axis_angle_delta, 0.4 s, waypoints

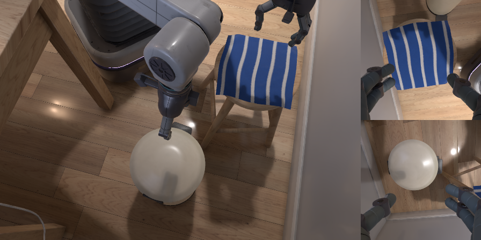R 734 -131 651, 3 -5 -100, -63 77 -6, 75, tips 0 -47 145, 12 45 146, -12 45 146. L 662 219 649, 4 -5 -100, -83 -56 -1, 79, tips 0 49 145, 12 -47 146, -12 -47 146. Camera 924 -228 1217, -29 17 -94, 51 86 0

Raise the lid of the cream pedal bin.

right position: -1.4 9.5 -0.9; rotation: 0.97 0.06 0.22 5.1; gripper: 7.5; thumb: 0.0 0.0 0.0; index: 0.0 0.0 0.0; middle: 0.0 0.0 0.0
left position: 0.0 0.0 0.1; gripper: 8.0; thumb: 0.0 0.0 0.0; index: 0.0 0.0 0.0; middle: 0.0 0.0 0.0
